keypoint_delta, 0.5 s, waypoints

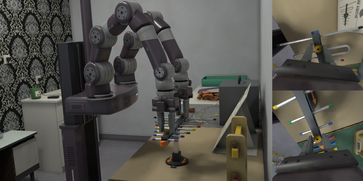R 97 346 1195, 0 100 -1, 86 0 -50, 32. L 194 350 1457, 0 100 -1, 72 -1 -69, 32. Base. Camera 535, -1 16 99, 100 6 0

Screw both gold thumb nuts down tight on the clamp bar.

R500500500501500446499501555 L501500500510500554488499447 B500500500
